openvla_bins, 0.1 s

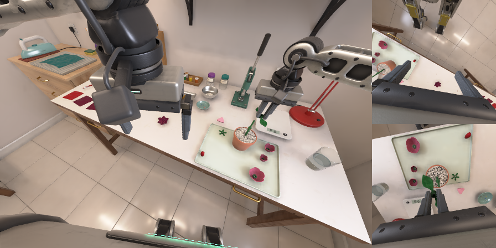R 281 -34 457, 0 66 76, -93 -27 23, 14. L -61 11 250, 0 66 75, -99 -9 8, 110. Base. Camera 1307, 0 -66 -75

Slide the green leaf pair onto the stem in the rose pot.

123 129 129 128 128 128 27 128 128 128 128 128 128 255 128 128 128
